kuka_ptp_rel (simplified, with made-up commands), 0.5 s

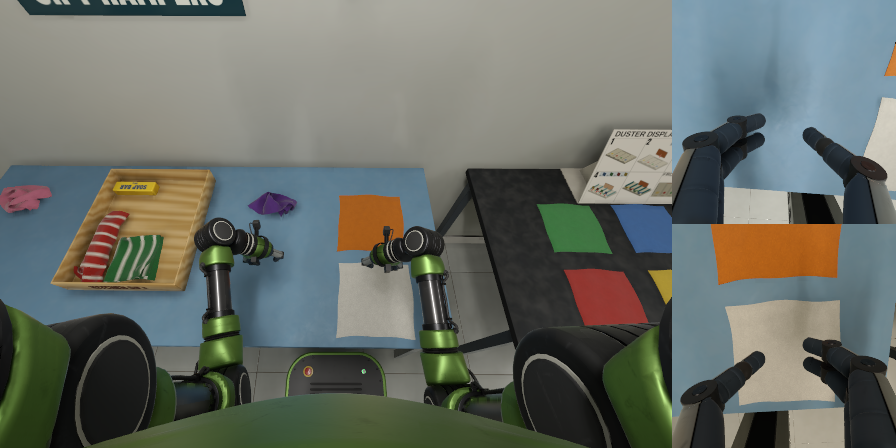R joints -2 -11 110 39 -90 92, 422 -140 163, 15 -1 -99, 1 -100 1, 40, tips 0 -29 146, 12 28 146, -12 28 147. L joints 12 -7 106 42 -98 82, 443 220 162, 14 -1 -99, 1 -100 1, 40, tips 0 29 146, 12 -28 147, -12 -28 147. Torso joints 801. Base. Head 0 60. Camera 98 0 990, 50 0 -87, 0 -100 0

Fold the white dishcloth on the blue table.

R: PTP_REL {A1 0.32, A2 1.89, A3 -4.08, A4 0.09, A5 0.97, A6 -0.88}
R: GRIP(43.2)
R: SET_thumb({thumb_x 0.0, thumb_y -1.4, thumb_z 0.0})
R: SET_index({index_x 0.0, index_y 1.3, index_z 0.1})
R: SET_middle({middle_x 0.0, middle_y 1.3, middle_z 0.0})
L: PTP_REL {A1 -5.90, A2 -4.47, A3 2.88, A4 -0.54, A5 3.87, A6 3.28}
L: GRIP(43.5)
L: SET_thumb({thumb_x 0.0, thumb_y 1.4, thumb_z 0.0})
L: SET_index({index_x 0.0, index_y -2.0, index_z 0.1})
L: SET_middle({middle_x 0.0, middle_y -2.2, middle_z 0.1})
